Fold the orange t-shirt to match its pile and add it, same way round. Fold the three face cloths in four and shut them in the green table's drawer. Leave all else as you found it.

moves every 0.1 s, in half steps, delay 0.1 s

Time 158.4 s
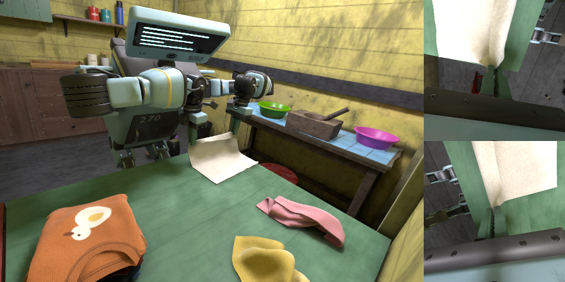C524 R492583425507600506565500424004e434531367 L535583461493600494435500576004e577536531

R508500493499500502500 L508502493501498498500
R513502488 L512502490
R514502485497498501500 L513502487501498498500
R518502482496498503500 L517502484502498496500
R521502481 L518502482504498497500
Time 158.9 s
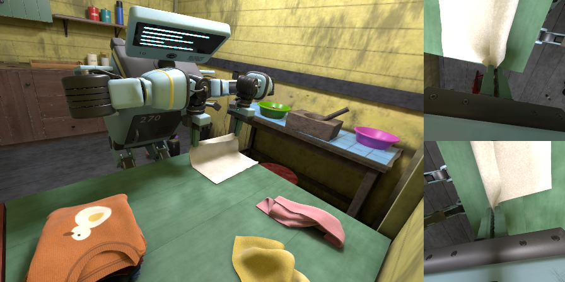C524 R495583422505600505566500425004e435531367 L538583459495600495434500575004e577537530

R521504479499498502500 L518504482
R521506479497496501500 L518506482501498498500
R521508481e505498503 L520508483
R521508481500498500500 L520510483500498500500
R519510480 L518512482500498500500
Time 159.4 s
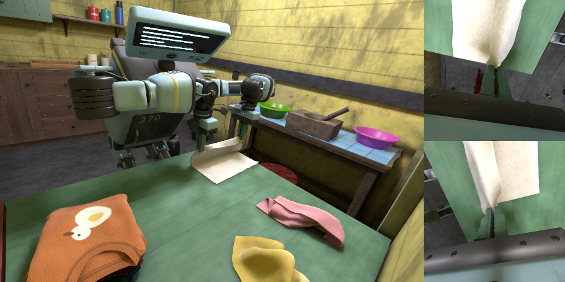C524 R501585416504600503567500426004e437532368 L543585454496600497433500574004e577537526

R519514480500498500500 L516514481
R518514482 L515514483500498500500
R518514482498498499500 L516514486
R518516482 L516514486498498499500
R517518484500498500500 L514516485
